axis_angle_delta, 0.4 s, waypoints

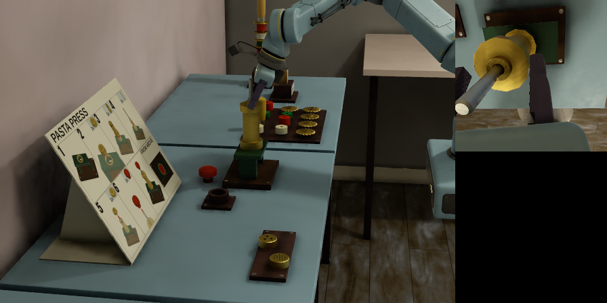R 619 -8 204, 42 6 -90, 12 -99 0, 64. Camera 332 1792 727, 18 -92 -34, -98 -19 -2

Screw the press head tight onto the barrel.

position: 1.3 0.4 -1.0; rotation: 0.08 -0.22 0.97 31.8
